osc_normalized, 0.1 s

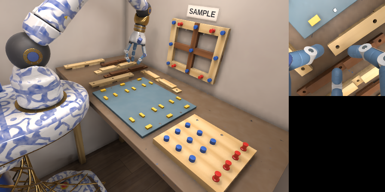R 537 103 956, -21 1 -98, -44 89 10, 40, tips 0 -30 146, 24 14 145, -23 14 145. Base. Camera -25 -615 1276, 58 63 -51, 76 -65 6

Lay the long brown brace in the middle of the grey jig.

[0.072, 0.123, -0.060, 0.001, 0.017, 0.021, 0.33, 0.000, 0.000, 0.000, 0.000, 0.000, 0.000, 0.000, 0.000, 0.000, 0.000, 0.000, 0.000]
